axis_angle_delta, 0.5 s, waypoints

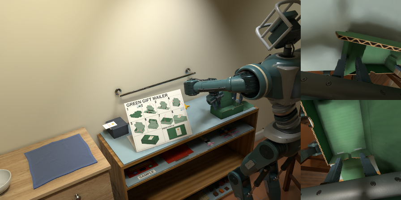R 422 -117 834, 3 -1 -100, 100 -3 3, 45. L 424 76 841, 0 -27 -96, -4 -96 27, 24. Base. Camera -778 1234 1765, 79 -42 -46, -50 -86 -7

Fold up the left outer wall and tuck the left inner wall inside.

right position: -0.2 -0.2 -1.3; rotation: -0.15 0.99 -0.02 1.2; gripper: 4.7
left position: 0.3 -0.7 -4.3; rotation: 1.00 -0.05 0.02 16.1; gripper: 3.2
base: 0.0 0.0 0.0
